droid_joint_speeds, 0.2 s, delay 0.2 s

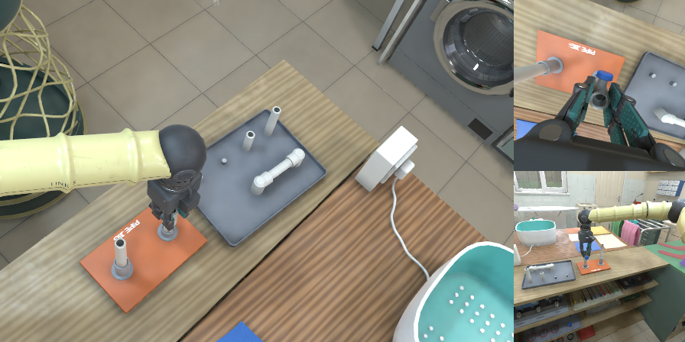R joints 119 49 59 97 -72 -79 -119, 776 -309 130, 0 0 -100, 34 94 0, 26. Torso joints 549. Camera 923 -694 1103, -3 49 -87, 90 40 19

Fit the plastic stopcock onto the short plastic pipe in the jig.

[-0.03, -0.01, -0.02, -0.01, -0.01, 0.04, 0.00, 1.00, 0.000]
